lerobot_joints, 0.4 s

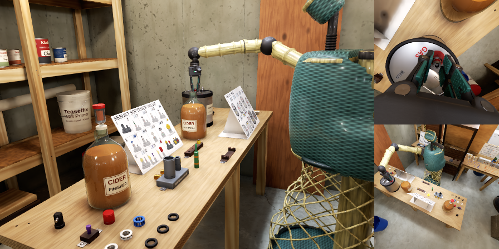R joints 115 23 64 70 -63 -84 -95, 910 -109 278, 0 0 -100, 70 71 0, 24. Torso joints 562. Base. Camera -308 1374 564, 64 -72 -27, -76 -65 -4
{"j1.pos": 114.7, "j2.pos": 23.1, "j3.pos": 64.3, "j4.pos": 70.1, "j5.pos": -63.5, "j6.pos": -84.0, "j7.pos": -94.7, "grip.pos": 22, "t1.pos": 562.4, "forward.pos": 0.0, "left.pos": 0.0, "turn_left.pos": 0.0}

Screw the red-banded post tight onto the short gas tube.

{"j1.pos": 111.8, "j2.pos": 24.0, "j3.pos": 69.7, "j4.pos": 69.7, "j5.pos": -67.4, "j6.pos": -86.9, "j7.pos": -140.9, "grip.pos": 22, "t1.pos": 562.0, "forward.pos": 0.0, "left.pos": 0.0, "turn_left.pos": 0.0}
